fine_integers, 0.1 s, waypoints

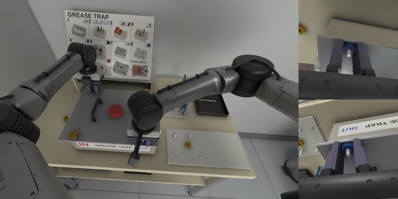R 335 184 168, 0 0 -100, 21 98 0, 21. L 613 371 168, 0 0 -100, -21 -98 0, 21. Base. Camera 129 223 615, 65 -15 -75, -17 -98 6
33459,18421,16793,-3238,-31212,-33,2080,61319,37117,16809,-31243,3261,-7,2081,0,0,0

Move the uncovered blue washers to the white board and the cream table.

33442,18374,18044,-3101,-31233,-32,36,61324,37165,18174,-31268,3267,36,0,71,-11,7
